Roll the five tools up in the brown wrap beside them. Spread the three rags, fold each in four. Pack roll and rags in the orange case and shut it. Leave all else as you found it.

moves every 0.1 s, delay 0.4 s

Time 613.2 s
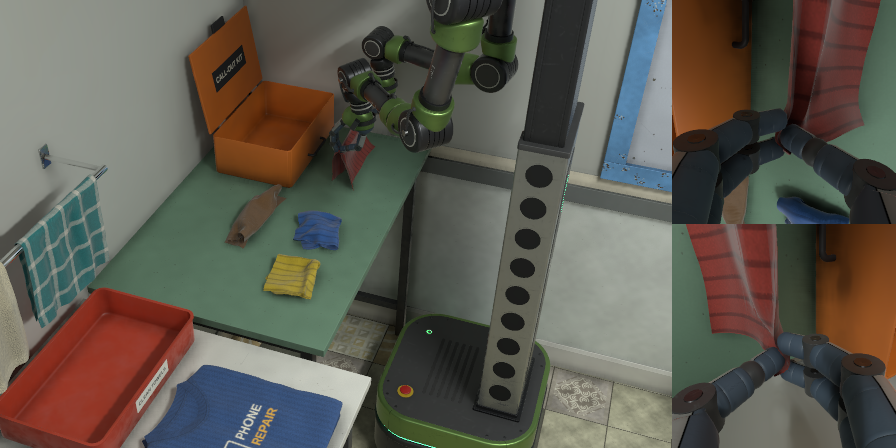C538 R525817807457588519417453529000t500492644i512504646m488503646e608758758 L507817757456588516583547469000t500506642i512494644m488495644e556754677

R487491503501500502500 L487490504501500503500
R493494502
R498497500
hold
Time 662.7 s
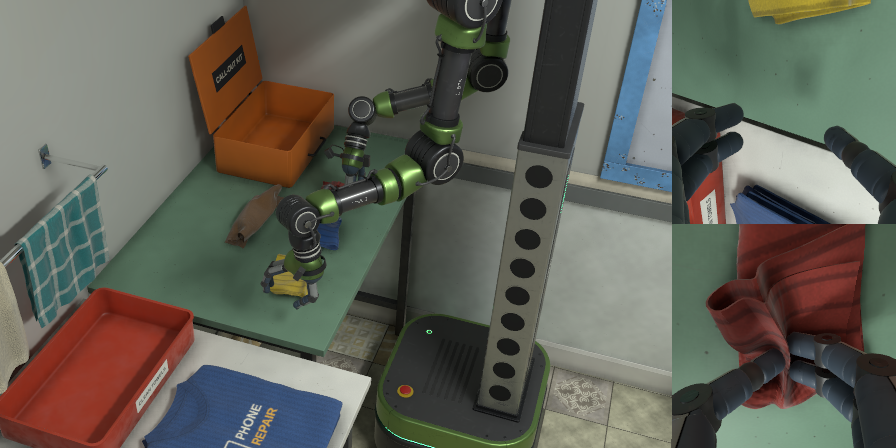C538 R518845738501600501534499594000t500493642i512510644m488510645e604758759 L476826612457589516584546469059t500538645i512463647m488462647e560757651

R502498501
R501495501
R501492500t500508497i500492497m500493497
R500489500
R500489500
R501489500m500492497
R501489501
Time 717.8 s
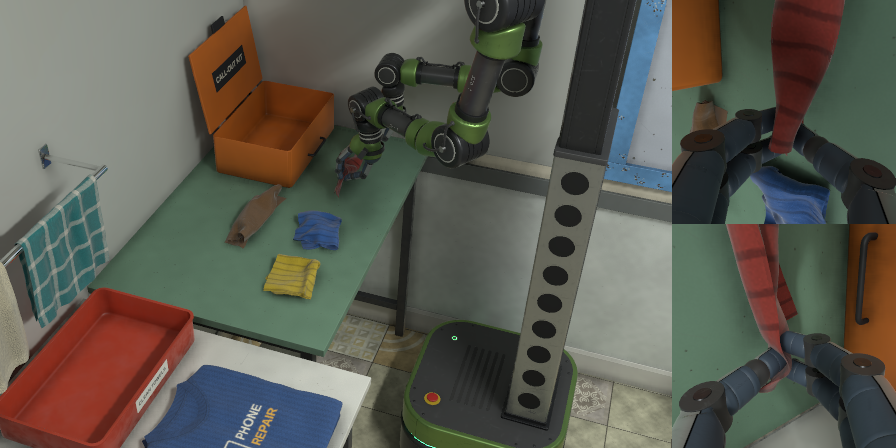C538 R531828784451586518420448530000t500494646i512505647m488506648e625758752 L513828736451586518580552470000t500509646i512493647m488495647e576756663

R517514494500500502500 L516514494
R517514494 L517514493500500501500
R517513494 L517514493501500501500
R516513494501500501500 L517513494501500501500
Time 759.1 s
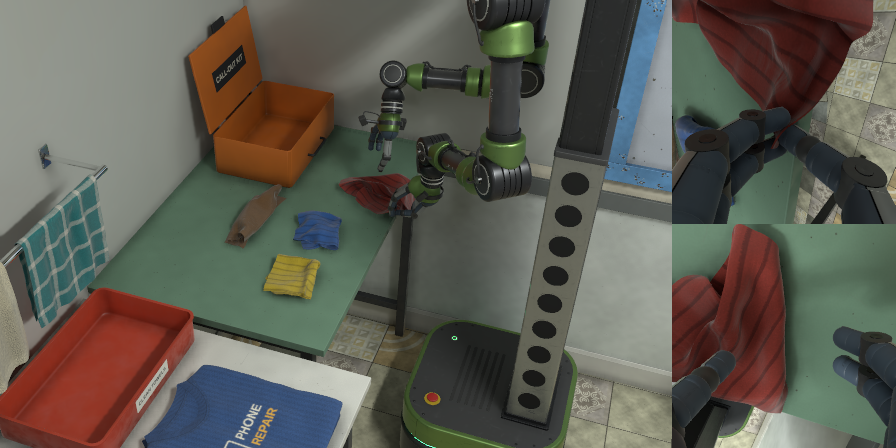C538 R537825758476597511480484597073t500454646i512545647m488545647e630758750 L546841713440577523572564473000t500503645i512496647m488496647e594756629

R518501502510483505500t500497500i500503500m500503500
R519504500511483505500
R519504499512483504500t500498500i500502500m500502500
R520505499512483504500
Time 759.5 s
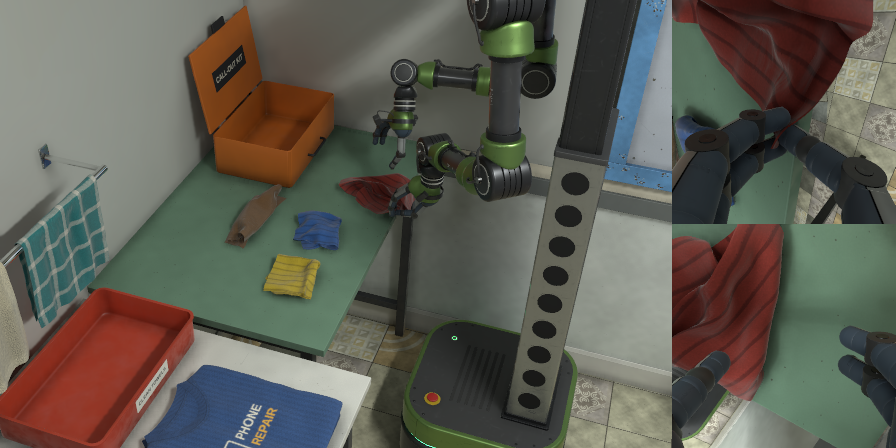C538 R542824761468594513462475589081t500450646i512548647m488548647e635757749 L546841713440577523572564473000t500503645i512496647m488496647e594756629

R520505498512484504500t500498500i500502500m500502500
R520506498512484504500m500502500
R520505498512484505500t500498500i500503500m500503500
R520506499511483505500
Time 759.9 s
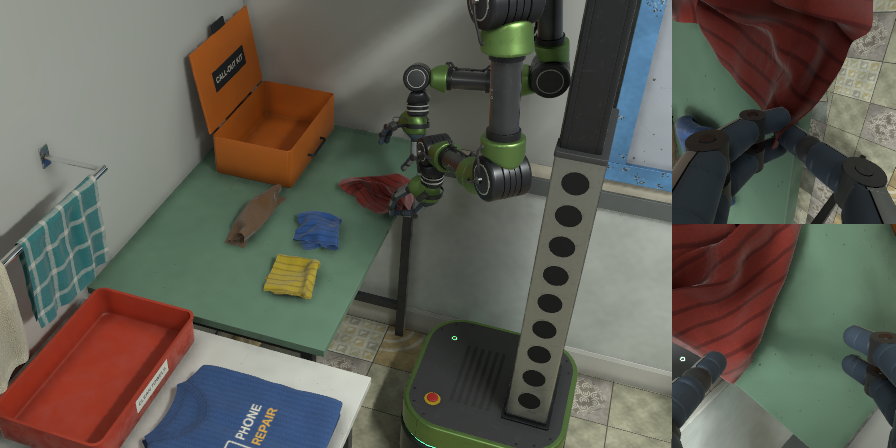C538 R548826761460590518447461575086t500448646i512551647m488551647e644756748 L547841713440577523572564473000t500503645i512496647m488496647e594756629

R520506499511483504500t500497500i500503500m500502500
R519507498511484504500m500502500
R518508498511485505500t500497500i500502500m500502500
R516513497510488505500m500502500
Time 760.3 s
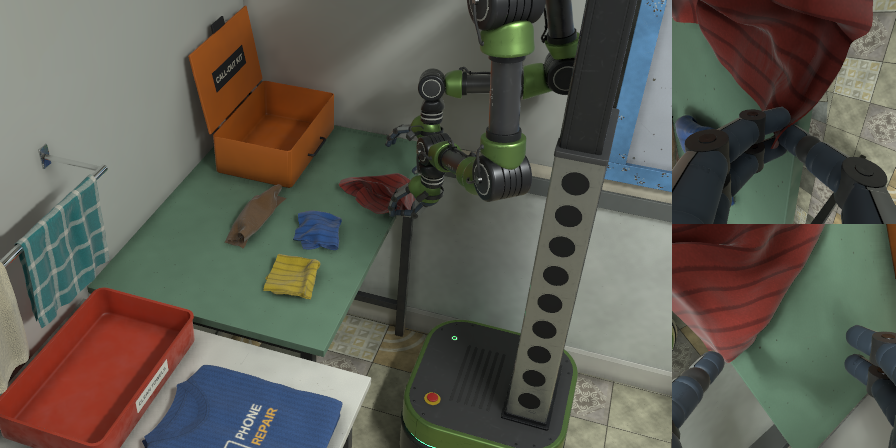C538 R555827760451585522436448557090t500446646i512553647m488553647e653754748 L547841713440577523572564473000t500503645i512496647m488496647e594756629

R514518496509491506500t500498500i500502500m500503500
R511525494507494506500m500502500
R509530492505496507500t500498500i500502500m500502500
R507528493503498506500
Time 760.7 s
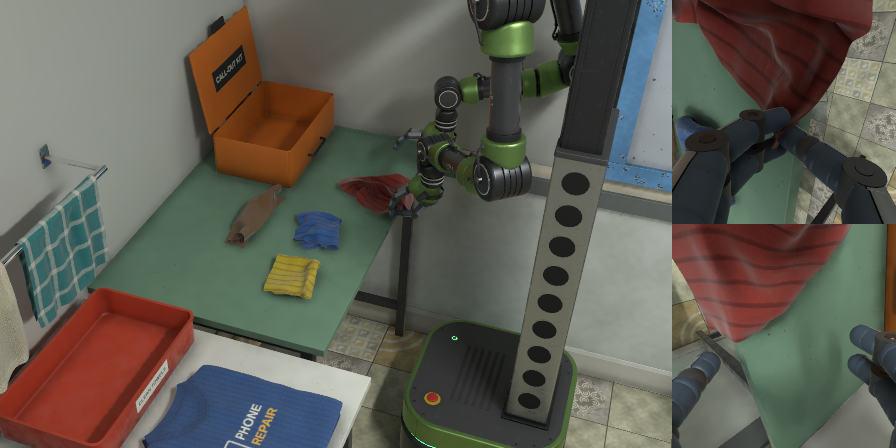C538 R561830760442579522430438535095t500443646i512555647m488555647e662750749 L547841713440576523572564473000t500503645i512496647m488496647e594756629

R505523494502499505500
R502513496 L500500500
R501506498
hold
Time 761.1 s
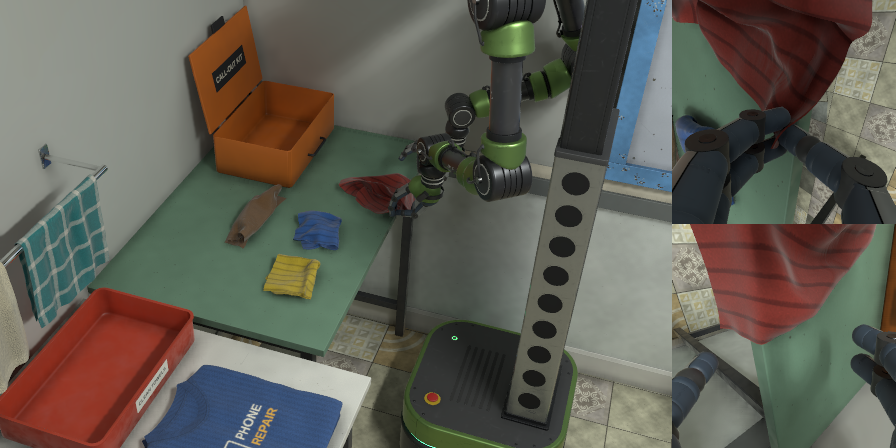C538 R565839758435572524432431525099t500441646i512557647m488557647e666749754 L547841713440576523572564473000t500503645i512496647m488496647e594756629

hold
hold
R499503499501501503500t500498500i500502500m500502500
R498507498502501506500t500495500i500506500m500506500 L500500499
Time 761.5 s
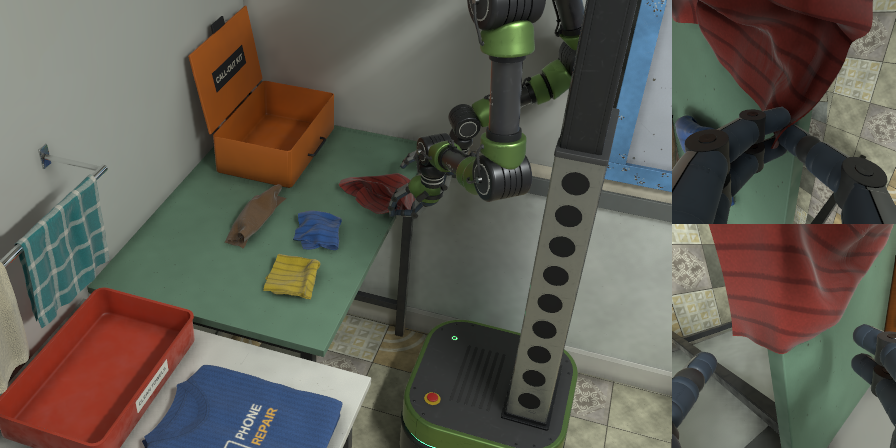C538 R565844757432569525435428524100t500441646i512557647m488558647e666749757 L547841713440576523572564473000t500503645i512496647m488496647e594756629

R497512497503500509500t500495500 L499500498
R496515497504500511500t500495499i500505499m500505499 L499500497
R494516497504500511500i500503499 L499499496
R492516496503500510500t500496500i500504500m500504500 L499499496
R490514497502500508500i500503500 L499500496
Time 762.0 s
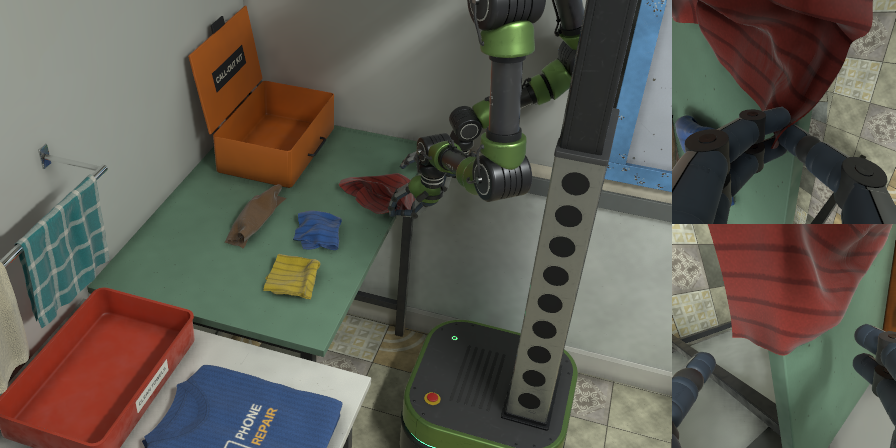C538 R565845756431567526437426523104t500439646i512560647m488560647e665749758 L547841713440576523572564473000t500503645i512496647m488496647e594756629

R489512498502500506500 L499500497
R487509500502499505500 L499500497
R485506501 L499499496
R484503504 L499499496
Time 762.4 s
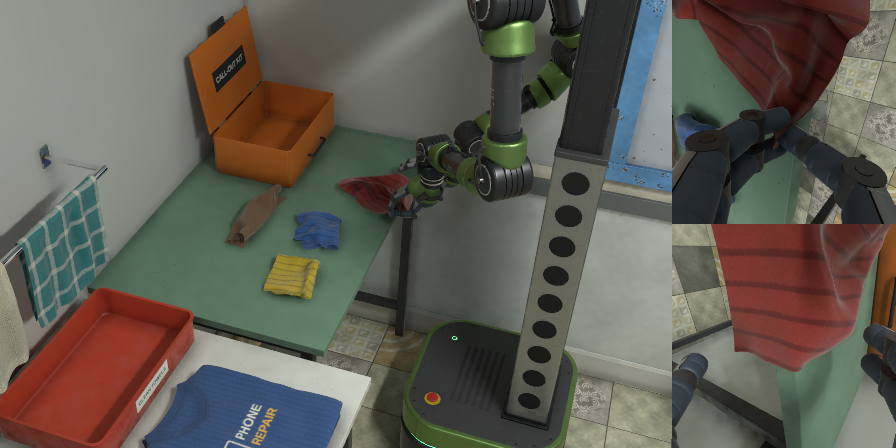C538 R563850756423556529447417520115t500433645i512565646m488565646e661750762 L546841712440577523572564473000t500503645i512496647m488496647e594755628

R483501505 L499500496
R486500505 L499500497
R489500504
hold
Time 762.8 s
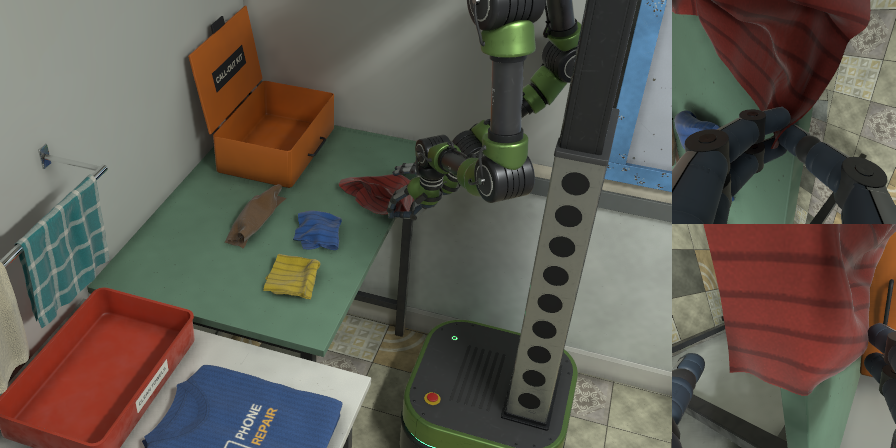C538 R558854756419550530453414517119t500431646i512567647m488567647e656752761 L546841711440577523572564473000t500503645i512496647m488496647e595755628

hold
hold
hold
R500498499t500502500i500498500m500498500
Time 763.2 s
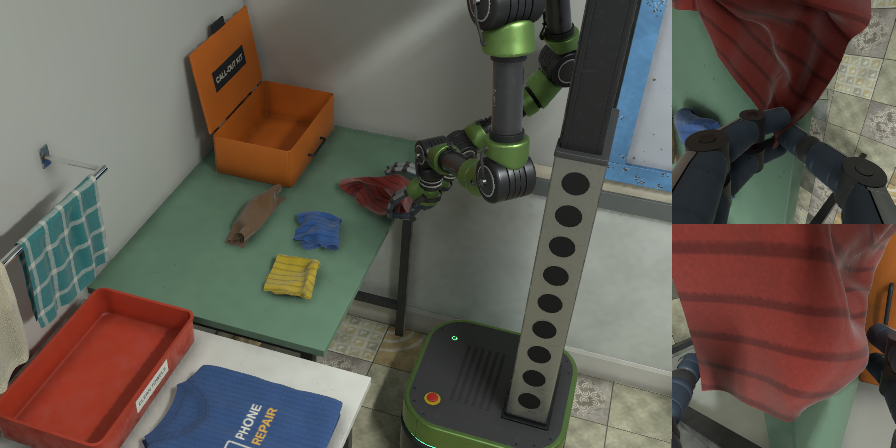C538 R553854757419550530453414517119t500431646i512567647m488567647e653754757 L545841710440577523572564473000t500503645i512496647m488496647e595755627

R500496499t500506501i500495501m500495501
R500494499t500502500i500498500m500498500
R501493499t500507501i500494501m500494501
R503494499t500501500i500499500m500499500
R506495499500500499500t500506501i500495501m500495501
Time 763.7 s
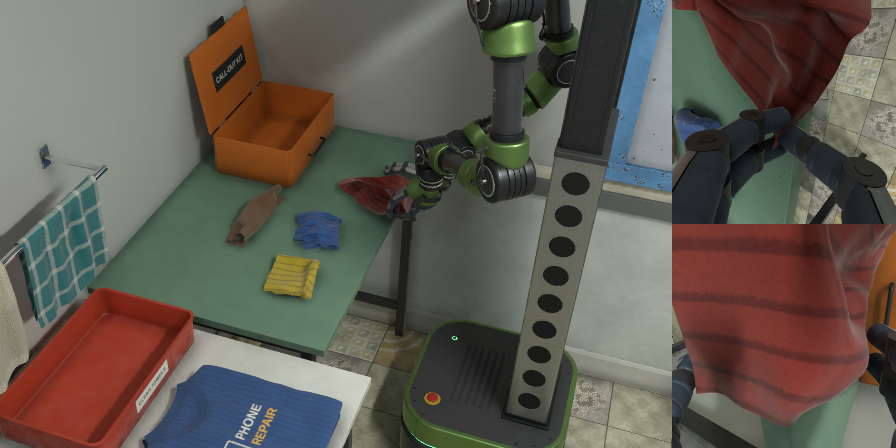C538 R552854757419550530453414517116t500433646i512566647m488566647e653754757 L545841710440576523572564473000t500503645i512496647m488496647e595755627

R508497498t500500499i500499500m500500499
R508497497499500498500t500506501i500495501m500495501
R508498497t500498499i500501499m500501499
R509498497t500506500i500496500m500496500
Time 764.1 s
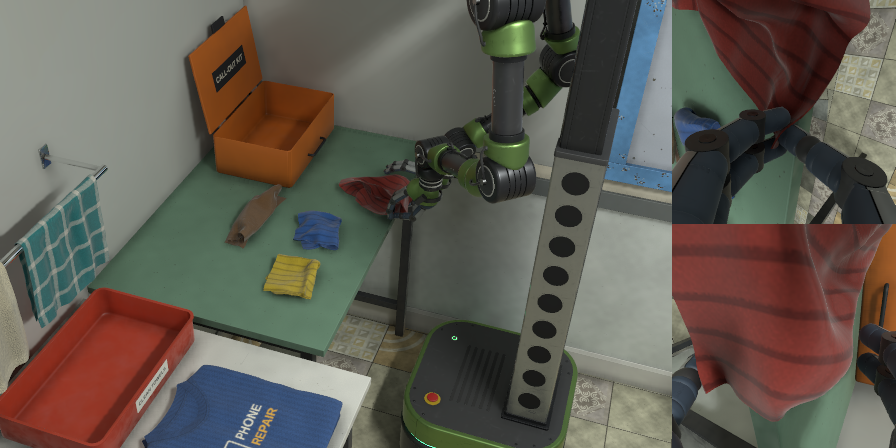C538 R552852757419550530453414517107t500438647i512561647m488562647e654753757 L545841710440577523572564473000t500503645i512496647m488496647e595755627

R509499497500500499500t500499499i500500499m500500499
R509498496500500498500t500502500i500498500m500498500
R508497497499500498500t500510501i500492501m500492501
R508497497499500498500t500503499i500497499m500496499
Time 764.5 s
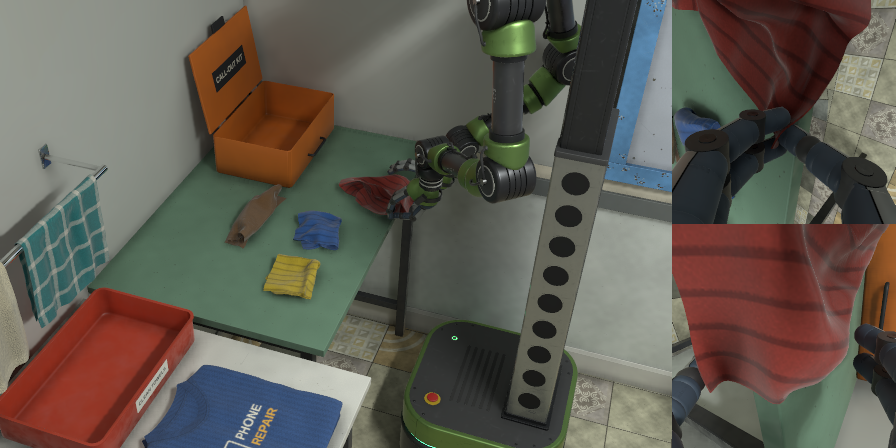C538 R556851756420552529451415518102t500440647i512559647m488559647e657752759 L545841710440576523572564473000t500503645i512496647m488496647e595755627

R508497497499500498500i500498499m500497499
R508496497499500498500t500502500i500498500m500498500
R508495497499500497500t500515499i500489500m500489500
R508495497499500497500t500518499i500487500m500487500
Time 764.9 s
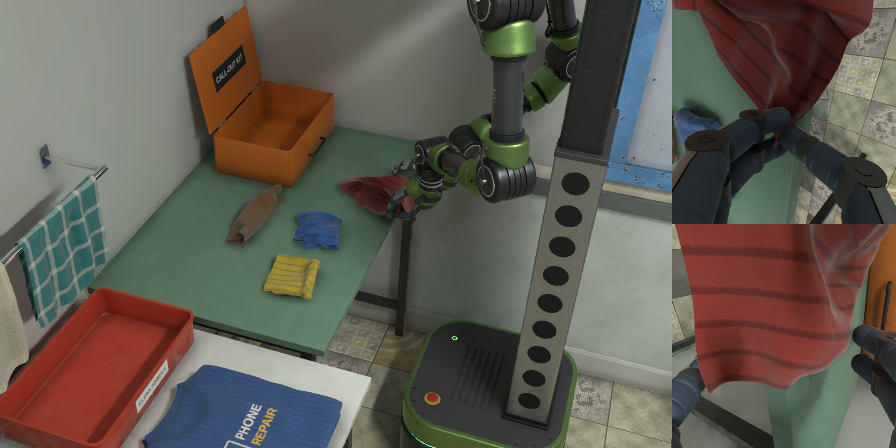C538 R559850755421554529449416519090t500447647i512554648m488554648e659751761 L545841710440576523572564473000t500503645i512496647m488496647e595755627

R507494497499500497500t500499499i500499499m500499499
R507494497499500497500t500497500i500502500m500502500 L500500499
R506493497499500497500m500502500
R506493497499500496500t500502500i500496500m500496500
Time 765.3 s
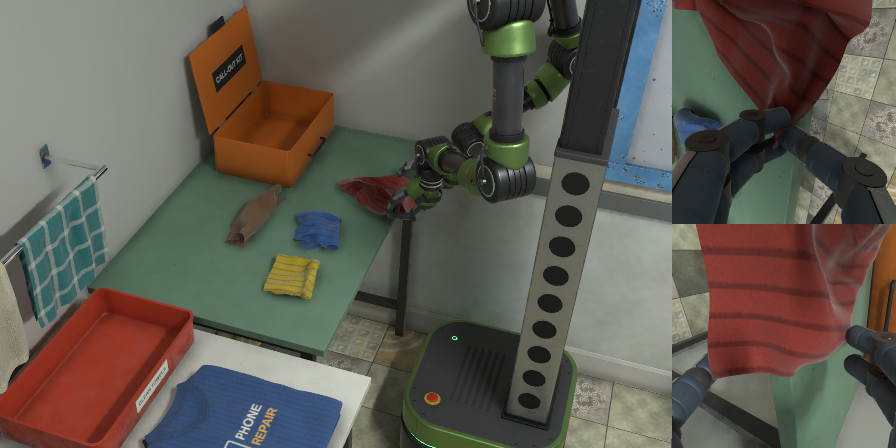C538 R561849754422556528447417520082t500451646i512550647m488550647e660751762 L545841710440576523572564473000t500503645i512496647m488496647e595755627

R505492498498500496500t500506500m500495500
R505492498498500496500t500503500i500498500m500497500
R504492499498500495500t500504500i500495500m500495500
R503491499499500495500t500505500i500495500m500495500
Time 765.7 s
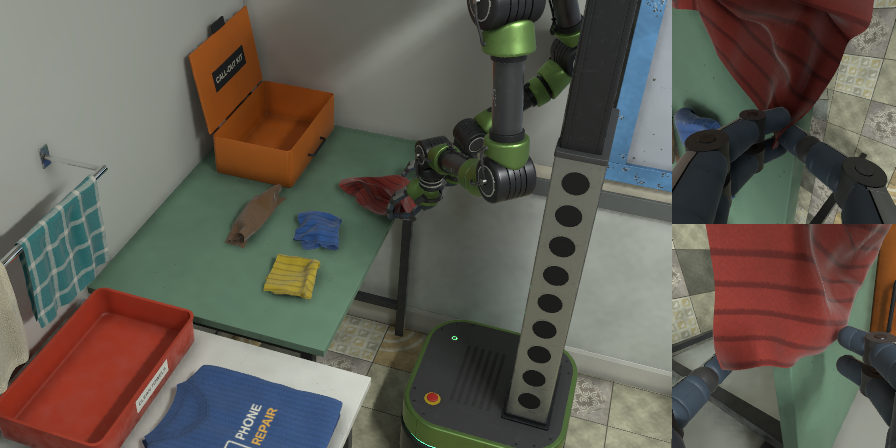C538 R564847753425560527444420521074t500455645i512547647m488546647e663749764 L545841709440576523572564473000t500503645i512496647m488496647e595755627

R503492499499500495500i500495500m500495500
R502494499499500496500i500495500m500495500
Rt500504500
Rt500510498i500492499m500493499
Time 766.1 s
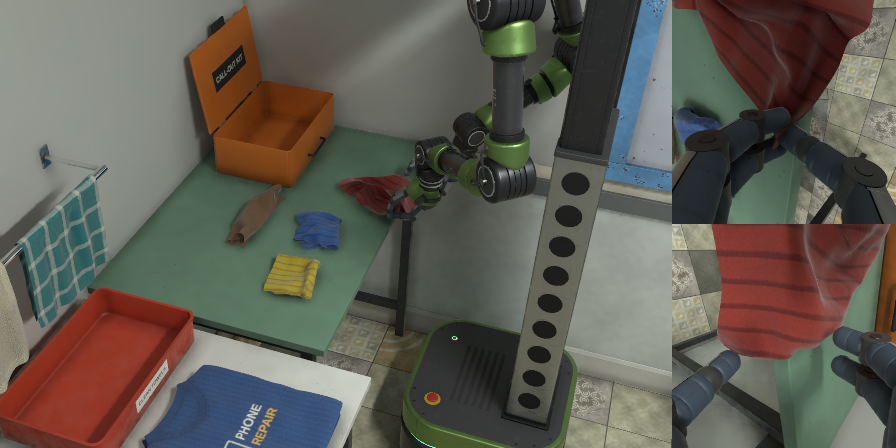C538 R565844753429565526439424523064t500460645i512541647m488541647e665749763 L545841709440576523572564473000t500503645i512496647m488496647e595755627

Rt500499500i500498500m500499500
Rt500497500
Rt500495501
hold
